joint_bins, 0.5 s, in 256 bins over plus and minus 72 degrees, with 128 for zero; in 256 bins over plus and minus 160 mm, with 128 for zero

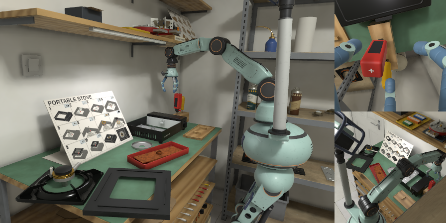R joints 10 44 54 0 79 33, 625 -112 249, -3 -1 -100, 73 -68 -2, 80, tips 0 -53 147, 40 23 147, -39 23 147. Torso joints 314. Base. Camera -72 1291 443, 45 -87 -22, -88 -47 4

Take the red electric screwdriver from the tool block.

134 115 153 129 113 105 116 128 132 128 127 128 128 132 126 128 128 128 128 128
